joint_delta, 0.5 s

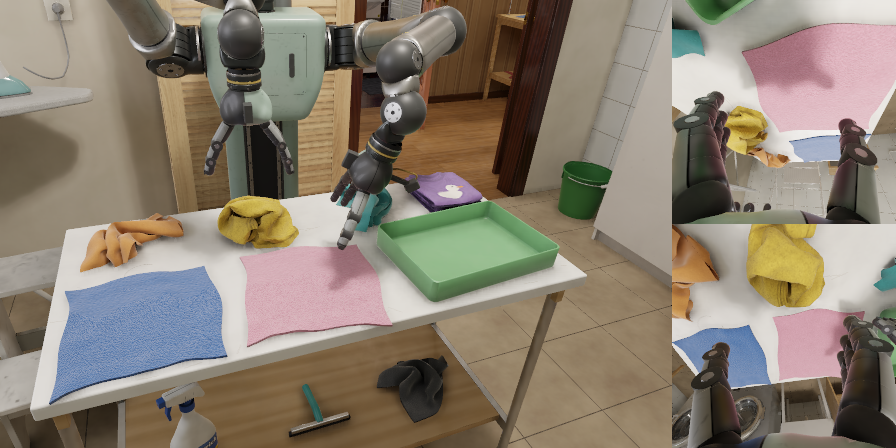R joints 133 17 -118 97 -72 39 76, 523 -86 997, 0 0 -100, 0 100 0, 126, tips 0 -75 145, 23 74 147, 0 74 147, -23 74 147. L joints 108 22 -108 70 -73 39 -53, 613 82 910, -13 -36 -92, 96 -28 -3, 126, tips 0 76 145, 23 -74 147, 0 -74 147, -23 -74 147. Torso joints 603. Base. Camera 1380 -141 1374, -83 22 -51, 24 97 3

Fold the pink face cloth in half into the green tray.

L590405356448493532596500
